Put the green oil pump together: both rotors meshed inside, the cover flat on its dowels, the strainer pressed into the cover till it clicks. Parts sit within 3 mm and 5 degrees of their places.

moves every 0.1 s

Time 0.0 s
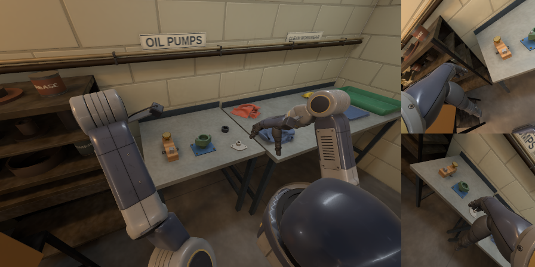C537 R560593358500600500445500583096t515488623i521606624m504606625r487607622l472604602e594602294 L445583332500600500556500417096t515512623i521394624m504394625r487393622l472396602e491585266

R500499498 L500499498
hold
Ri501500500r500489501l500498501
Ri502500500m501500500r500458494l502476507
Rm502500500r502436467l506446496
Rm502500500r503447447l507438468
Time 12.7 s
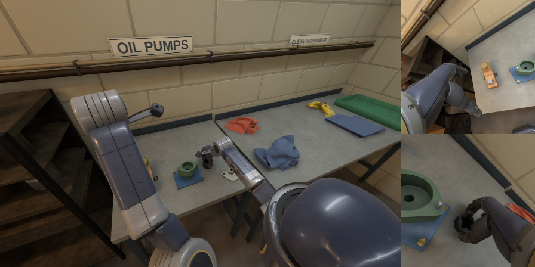C537 R509659395500600500462500592052t515511625i524580626m506577626r490540566l479539560e562621307 L445583332500600500555500417096t515512623i521394624m504394625r487393622l472396602e491585266

Rt500504500i500495500
Rt500499500i500495500
Ri500494500
Rt500502499i500498499
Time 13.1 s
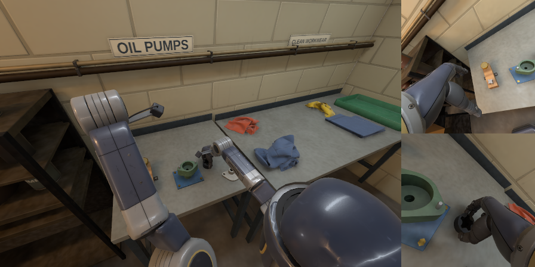C537 R509659395500600500462500592052t515510625i524575626m506578625r490540566l479539560e562621307 L445583332500600500555500417096t515512623i521394624m504394625r487393622l472396602e491585266

Rt500513499i499494499m500495500r500500498l500500498
Rt501524497i499491498m500490498r500500497
Rt502528495i499487497m500488497l501500497
R499491498500499500500t502526495i499486497r500500497l501501497
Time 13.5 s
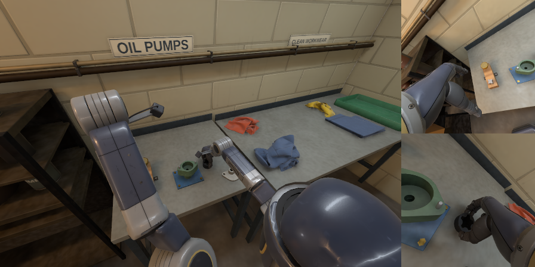C537 R509659395500600500462501592047t515514624i524575625m506576625r490540563l479539557e562621307 L445583332500600500555500417096t515512623i521394624m504394625r487393622l472396602e491585266

R499480498500498500500t502527495i498484497m500487497r500500497
R496465497499497499500l501500498
R493453494498496498500r500500497l500500498e505481521
R487448490498496499500t502527494l500500498e503478523
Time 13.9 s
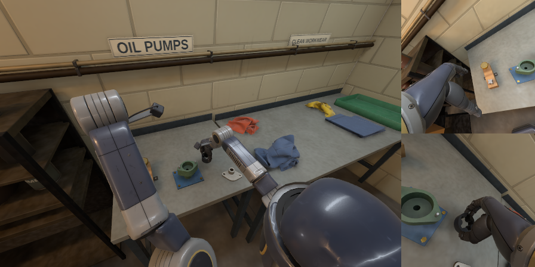C537 R507643393502600498457503590046t515514625i524575625m506576625r490540560l479540555e564616311 L445583332500600500555500417096t515512623i521394624m504394625r487393622l472396602e491585266

R481450485498496499500e499479523
R472461479497496498500r500501497l500501498e493484520
R463476473497496498500e487490516
R459490470497496499500e484496511
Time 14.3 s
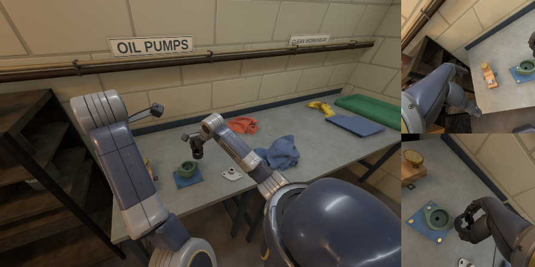C537 R493629383504600494452507587046t515514624i524575625m506576625r490541557l478541552e561610320 L445583332500600500555500417096t515512623i521394624m504394625r487393622l472396602e491585266

R461499470498496499500t503527494r500501499l500501499e482499508
R471507477498496499500
R485514487498497499500
R495512495r500501499l500501499
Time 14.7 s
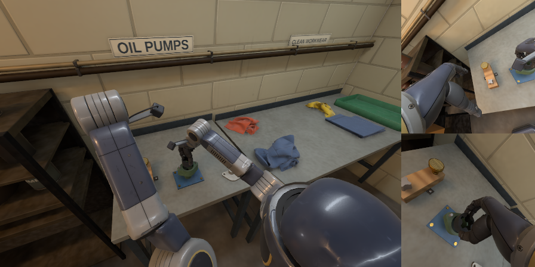C537 R483634376506599491448510585046t516514624i524575626m506576625r490542557l478541552e556611321 L445583332500600500555500417096t515512623i521394624m504394625r487393622l472396602e492585266

R499505498
hold
hold
hold
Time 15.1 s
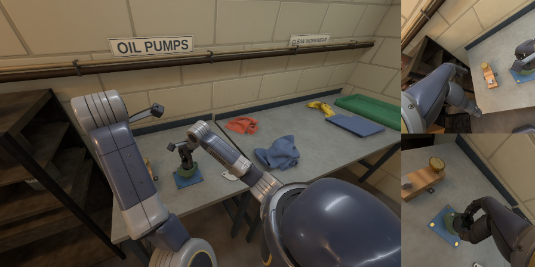C537 R483635376506599491448510585046t516514624i524575626m506576625r490542556l478542551e555612320 L445583332500600500555500417096t515512623i521394624m504394625r487393622l472396602e492585266

R500501499501500499500
R501504498
R501505498
R500503499
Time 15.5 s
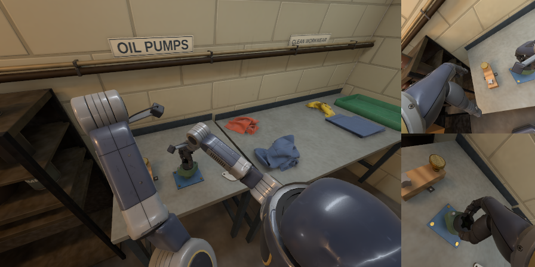C537 R483637376507599492448510585046t516514624i524575626m506576625r490542556l478542551e555613319 L445583332500600500555500417096t515512623i521394624m504394625r487393622l472396602e491585266

R499502498
R498502498
R499500500
R501499501
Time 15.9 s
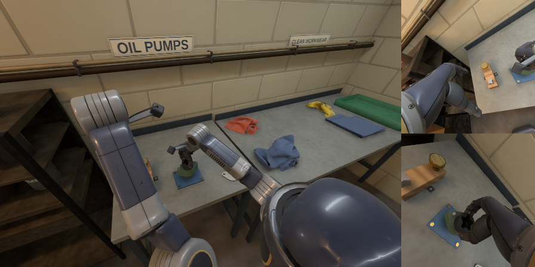C537 R483638376507599492448510585046t515514624i524575626m506576625r490542556l478542551e555613319 L445583332500600500555500417096t515512623i521394624m504394625r487393622l472396602e491585266

R500499501502500501500
R499499499504500502500
R500499497506500503500
R500499496507500504500
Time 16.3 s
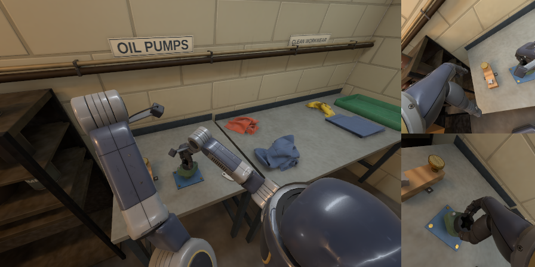C537 R483638376503600498448503585046t516513624i524574626m506575625r490542556l478542551e556615317 L445583332500600500555500417096t515512623i521394624m504394625r487393622l472396602e491585266

R500500496
R501501497
hold
hold
hold
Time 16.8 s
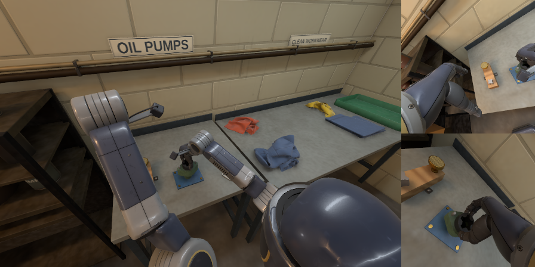C537 R483639376502600501448500585046t516513624i524574626m506575625r490542556l478542551e557618314 L445583332500600500555500417096t515512623i521394624m504394625r487393622l472396602e492585266

R500500498500499500500
R500502498500498500500
R500503499
R499503499t501528495m499488496r499501500
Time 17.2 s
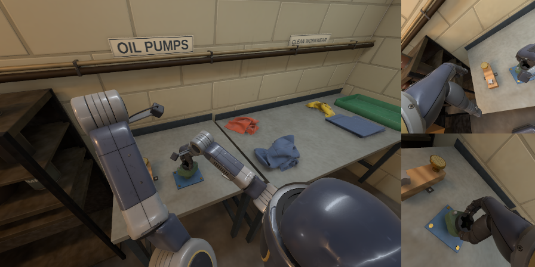C537 R483640376502600500446501584046t516514624i524574626m506575625r490542556l478542551e557618313 L445583332500600500555500417096t515512623i521394624m504394625r487393622l472396602e492585266

R499501498
hold
hold
R500499499
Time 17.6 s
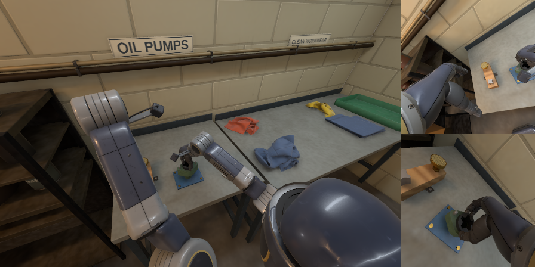C537 R483641376502600501446500584046t515513625i524574626m505575625r489543556l478542551e557618313 L445583332500600500555500417096t515512623i521394624m504394625r487393622l472396602e491585266

R500500499t501521496i499489498m500491497 L498500498
Rt500507499i500496499m500497499 L489503494500501500500
R500498499t500499500i500501500m500501500 L478507489
R499489498500502500500t500498500i500502500m500502500e501494507 L465511483500502500500
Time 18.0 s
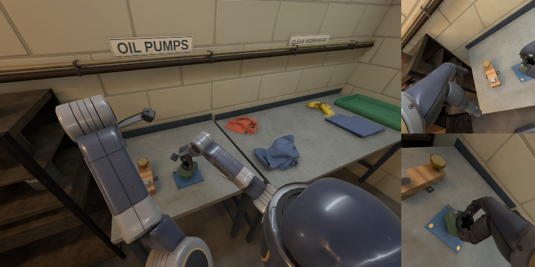C537 R483641376502600500447501585049t515511625i524576625m505576625r489543556l478542551e557618313 L438585330500600500554500416096t515512623i521394624m504394625r487393622l472396602e490586266

R496479497500505500500t500497500i500503500m500503500 L456513480500503500500
R484478491500507500500t500495500i500507500m500506500r500499501l500499501 L453514477500503500500
R470483485500508500500t500496500i500509500m500508500r500500503l501498505 L452514477500503500500e479504510
R461490481500508500500t500498500m501506500r500499504l500499503 L452515477500504500500e477502511
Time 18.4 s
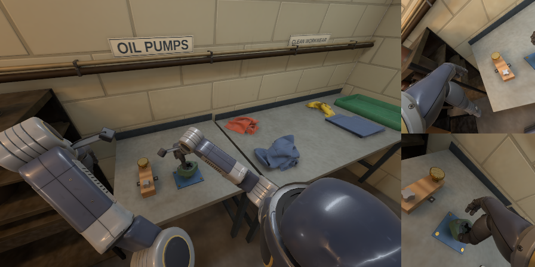C537 R474632372501600500456500590060t515508625i524583626m505583625r490542558l478541553e552615319 L418592321500600500550500413096t515512623i521394624m504394625r487393622l472396602e481590270

R457497479500508500500i500503500r500500505l501498505 L452515478501504500500e473503511
R455502478500509500500t500501500r500498506l500500503 L452515478501503500500e470503511
R455503477500509500500r500499504 L452514478500503500500e467501511
R456505477500508500500r500500502l501500502 L454514478500503500500e466501510
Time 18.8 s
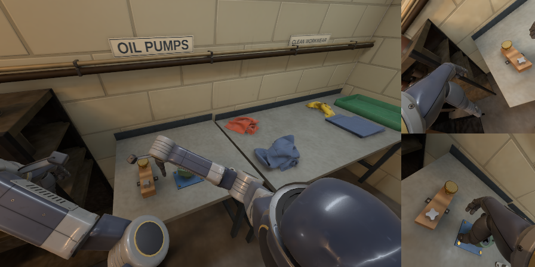C537 R455634362501600500468501595061t515508625i524585626m506585625r490541564l478540557e537612324 L397599312500600500545500411096t515512623i521394624m504394625r487393622l472396602e469591275

R456507478501508501500r500500502l501500501 L458513480500503500500e467501508
R460511480501508501500 L468510484e473500505
R467515483500508500500l500500501 L478507489500501500500
R481516489500507501500r500499501 L490503494
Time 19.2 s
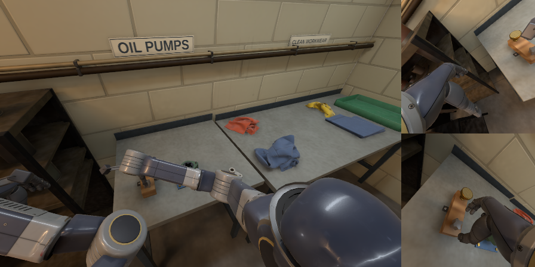C537 R439639355501600500480500598061t515508625i524585626m506585625r490541565l478540558e521610323 L384603306501600500543500409096t515512623i521394624m504394625r487393622l472396602e458591278

R493515495500504501500l500499501 L498500497
R499510499
hold
R501500499
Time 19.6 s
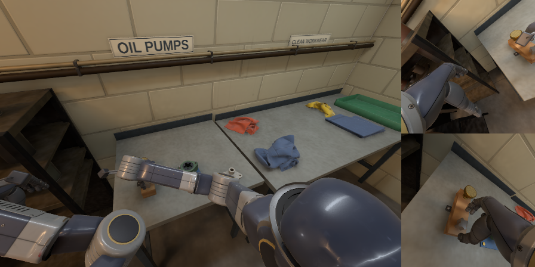C537 R437643355500600500482500598061t515508625i524585626m506585625r490540566l478539559e519611322 L384603306500600500543500410096t515512623i521394624m504394625r487393622l472396602e456591278

L500500499
hold
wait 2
R501499500 L501499498
hold
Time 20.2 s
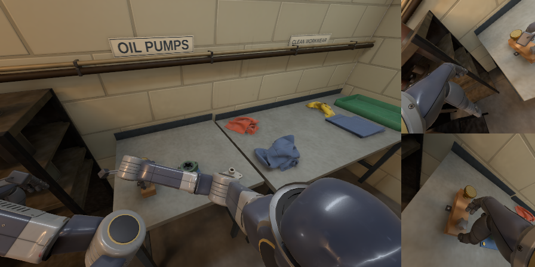C537 R438643355500600500482500598061t515508625i524585626m506585625r490540566l478539559e519611322 L384603306500600500543500410096t515512623i521394624m504394625r487393622l472396602e457591278

hold
R501500499
hold
R501502499t500505500i500495500m500495500
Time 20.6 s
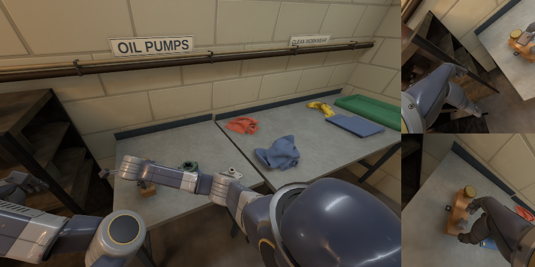C537 R438643355500600500482500598061t515508625i524585626m506585625r490540566l478539559e519612322 L384603306500600500543500410096t515512623i521394624m504394625r487393622l472396602e457591278

R500506499500501500500
R500509499i500495500m500495500
R500509499t500504500i500495500m500495500
R501507499t500504500i500495500m500495500
